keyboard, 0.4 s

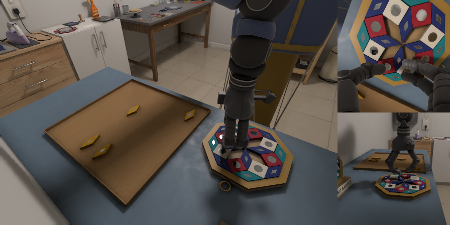R 161 414 373, 0 100 0, -15 0 -99, 32, tips 0 -28 159, 15 26 160, -15 27 161. Camera 461, -3 64 77, 100 5 0

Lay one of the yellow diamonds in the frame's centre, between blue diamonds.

> a25 r5 w34 q15 x1
